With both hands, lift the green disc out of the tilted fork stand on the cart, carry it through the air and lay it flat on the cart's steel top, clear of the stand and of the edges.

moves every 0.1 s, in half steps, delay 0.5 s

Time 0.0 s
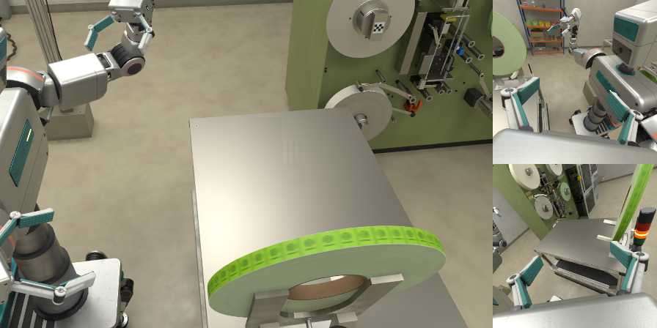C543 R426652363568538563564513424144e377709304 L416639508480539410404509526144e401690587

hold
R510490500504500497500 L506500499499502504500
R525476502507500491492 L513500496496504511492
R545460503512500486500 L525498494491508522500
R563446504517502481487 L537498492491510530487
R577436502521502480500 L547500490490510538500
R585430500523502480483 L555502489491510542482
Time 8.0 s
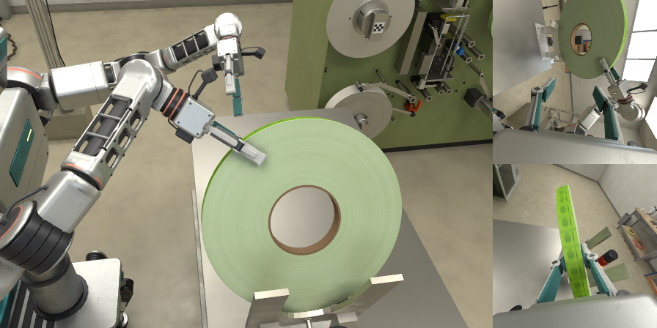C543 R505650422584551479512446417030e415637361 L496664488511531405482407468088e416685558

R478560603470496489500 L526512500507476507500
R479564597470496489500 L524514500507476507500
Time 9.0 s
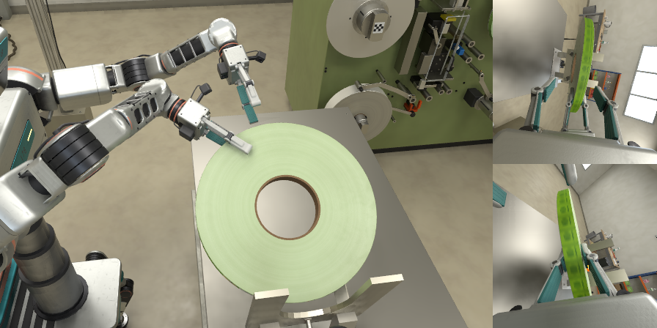C543 R500681458586529458508411455030e419638408 L508671487535541416504410457088e415688559

hold
hold
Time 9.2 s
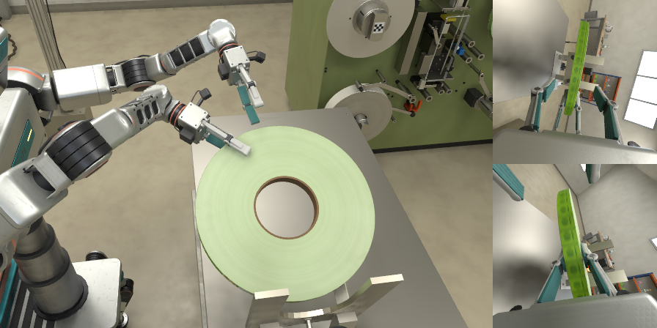C543 R500684460586527457508409458030e419639412 L509672487537542417506410457088e415689559

hold
L494496501
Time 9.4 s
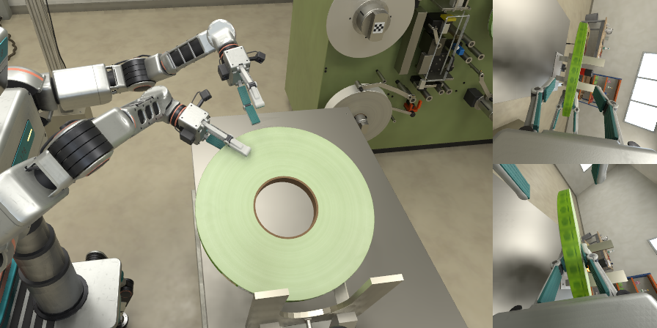C543 R500685460586527457508409459030e419640412 L510672487538542418506410457088e415689559

L492496501
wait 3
L497510484498500500500
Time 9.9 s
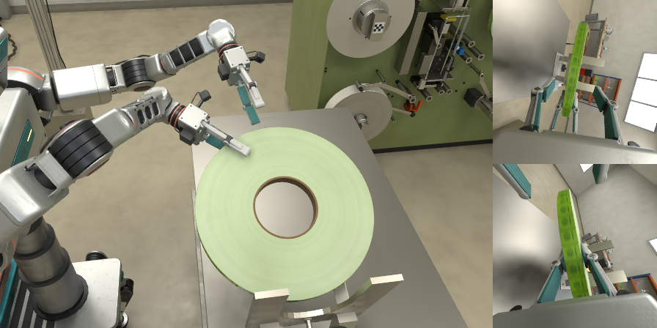C543 R500685460586527457508409459030e419640412 L510672487538542418506410457088e415689559

L498524466494500501500
L499538445492500499500
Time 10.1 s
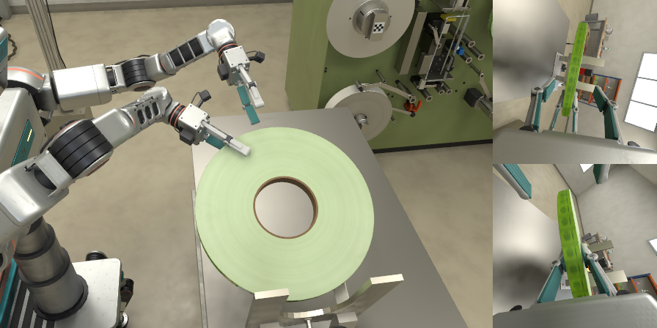C543 R500685460586527457508409459030e419640412 L509671487538542418506410457088e415689559

L502544437492498499500
L508540438
L515532441
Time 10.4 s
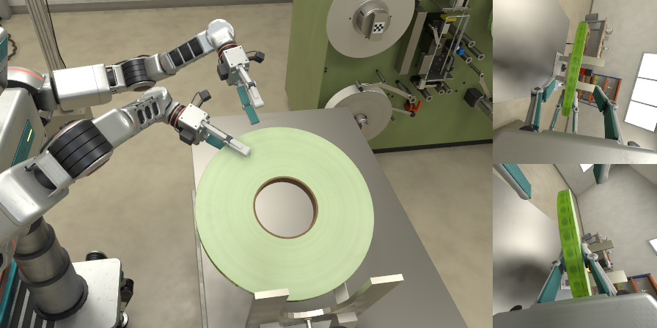C543 R500685460586527457508409459030e419640412 L509671487538542418506410457088e415689559

L516522451498500500500
L512516462
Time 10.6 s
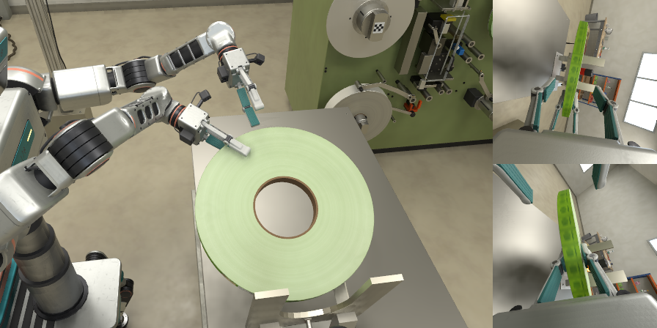C543 R500685460586527457508409459030e419640412 L509674484537541417507409458088e416693558

L508510474
L503506483
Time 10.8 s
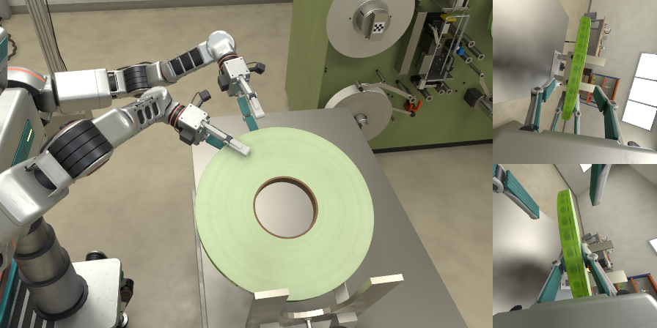C543 R500685460586527457508409459030e419640412 L510678478538539416507409460088e416697555

hold
hold
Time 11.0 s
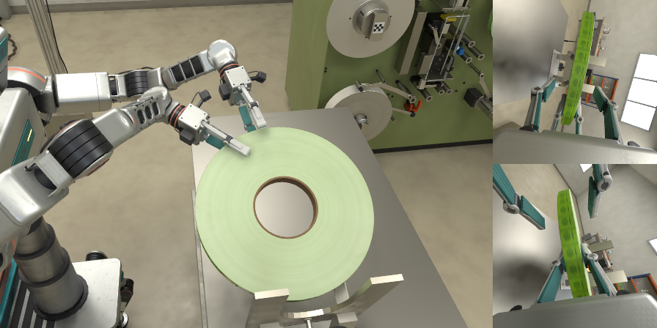C543 R500685460586527457508409459030e419640412 L512681473538539416507408461088e417697552

hold
L496498501500500500460
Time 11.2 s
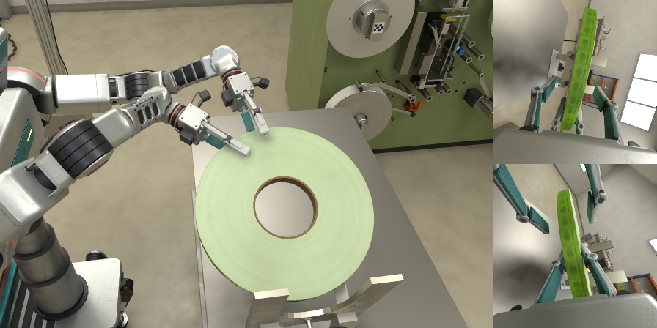C543 R500685460586527457508409459030e419640412 L513682470538539416507408461088e418697549

L496498501500500500460
L496498501500500500460
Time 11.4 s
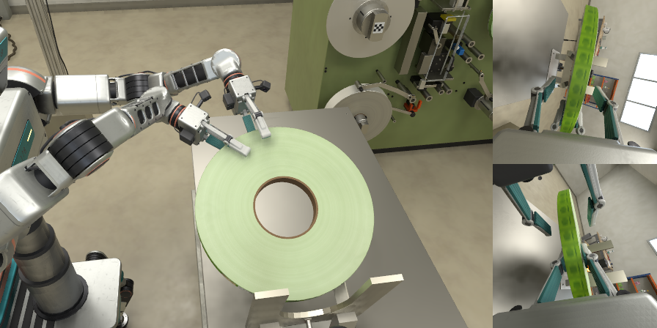C543 R500685460586527457508409459030e419640412 L514683469538538416507408461088e418697549

L496498501500500498460
L496498501500500498460
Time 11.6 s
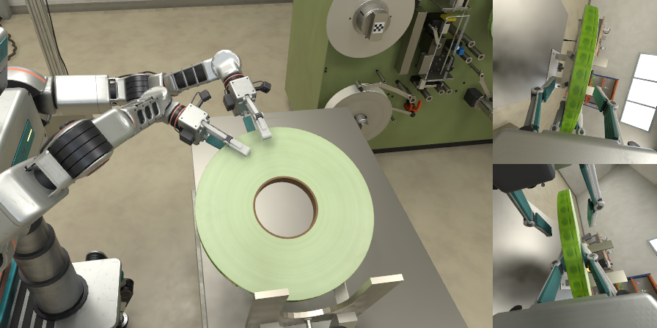C543 R500685460586527457508409459030e419640412 L514683468538538416507408461088e418697548

L496498503500500500467
hold
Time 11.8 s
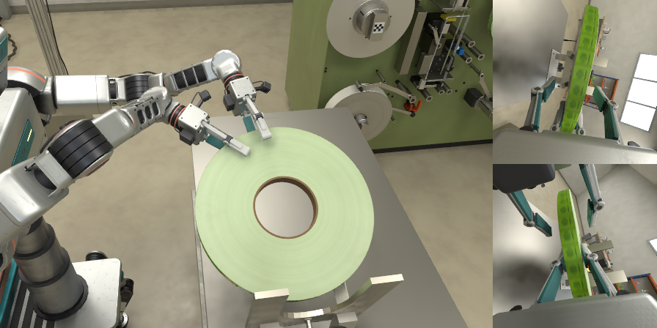C543 R500685460586527457508409459030e419640412 L514683468538539416507408461072e418697548

hold
hold
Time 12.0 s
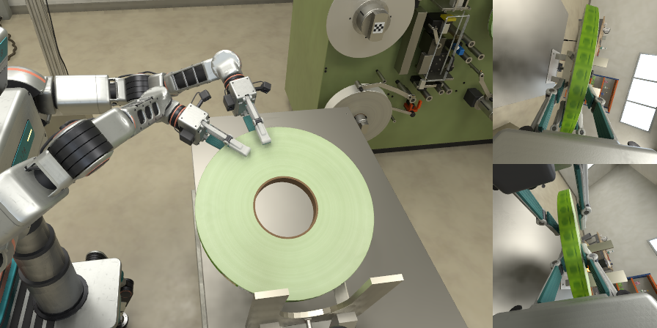C543 R500685460586527457508409459030e419640412 L514683468538538416507408461033e418697548

hold
R497488507507496495540
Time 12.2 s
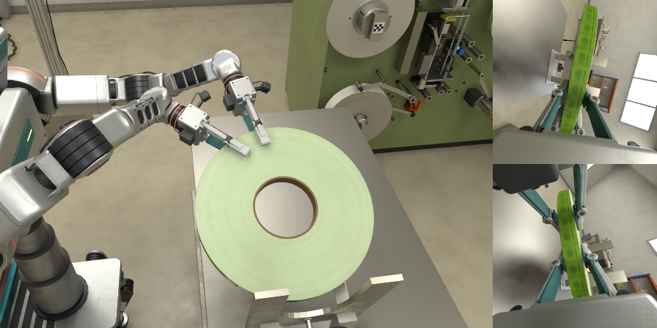C543 R500685460586526457508409460030e419640412 L514683468538538416507408461030e418697548

R497488507507496495540
R497490505506496497540
R498500500504498499535
hold
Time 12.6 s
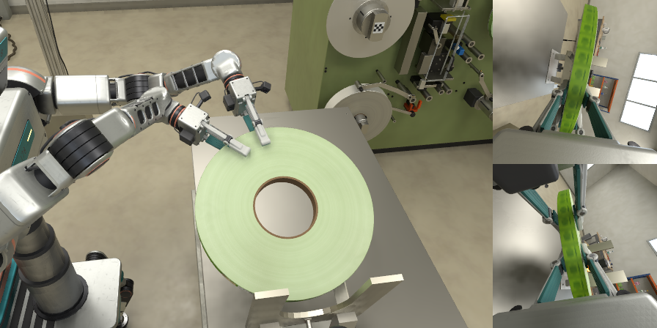C543 R500685460586526457508409460030e419640413 L514683468538538416507408461030e418697548

hold
R485496505e504504499
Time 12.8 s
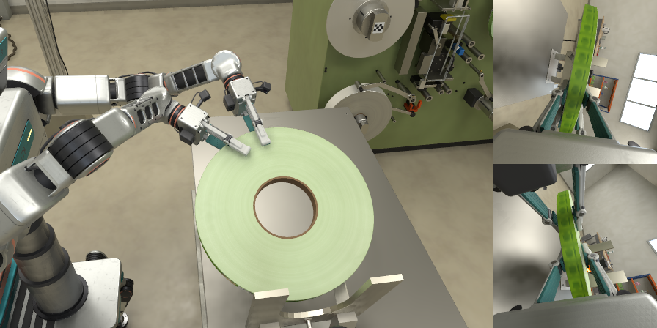C543 R500684461587525458506409458053e419639412 L514684469538538416507408461030e418698548

R464490516e502504502
R439480522500500502500e489488506
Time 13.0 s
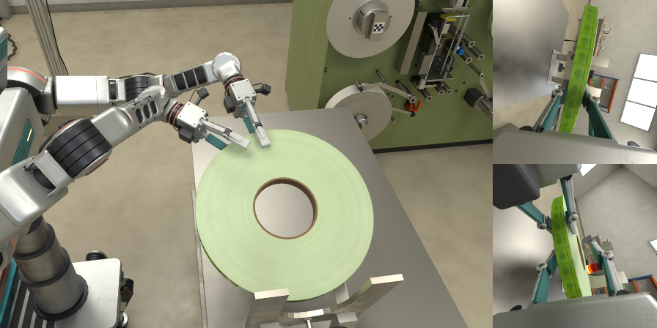C543 R500683461587526459506410458087e419639411 L514685469538538416507408461030e418698548

R417468524503498504500
R416448506511494506500e463446472
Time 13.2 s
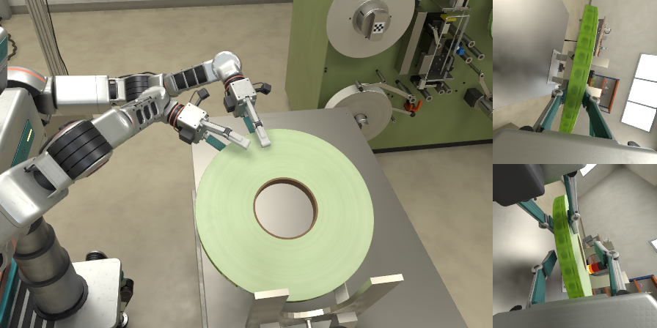C543 R500684461588526459506410457088e420639411 L514684468538539416507408461030e418697548

R432430470520488513500e460430415
R465422433528484520500e461430362
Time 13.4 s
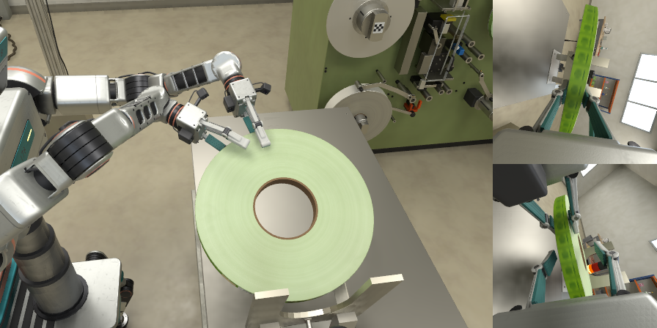C543 R498683462588526459506410457088e420640411 L514684468538539416507408460030e418697548

R497426405531482527500e472452328
R523442393531482529500e489490319
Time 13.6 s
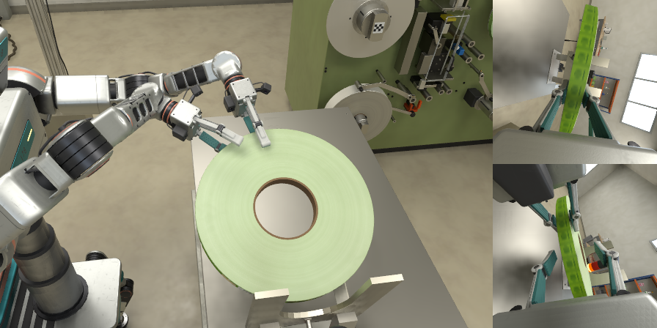C543 R492681464588527460507410456088e418638411 L514684468538539416507408460030e418697548

R547460389528484532500
R563482388521486531500
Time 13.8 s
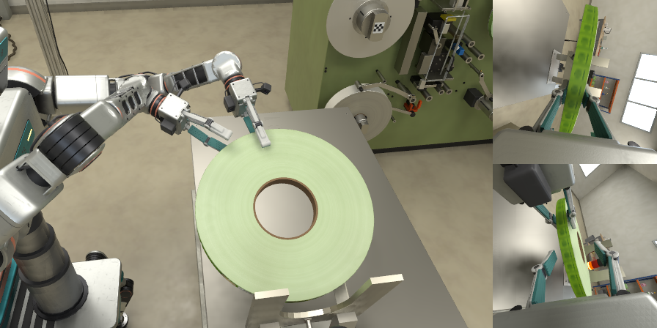C543 R486676463588531464511413453088e415632406 L514684468538539416507408461030e418697548

R575504390517490532500
R583524399511496531500
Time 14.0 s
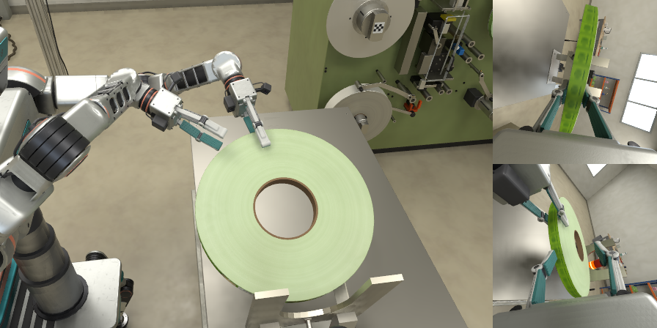C543 R485669456587540472520418446088e412627393 L514684468538539416507408460030e418697548

R586542407507500529500
R588558419501504528500
